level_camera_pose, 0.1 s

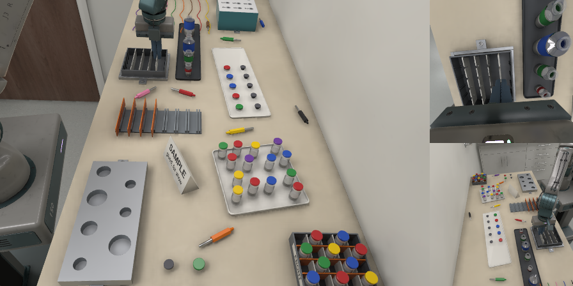R -148 535 899, 0 100 7, 100 0 4, 1. Camera 587, 5 72 69, 100 -7 0
R463634475500600507600500504001

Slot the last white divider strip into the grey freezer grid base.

R463636475499600502600500504000
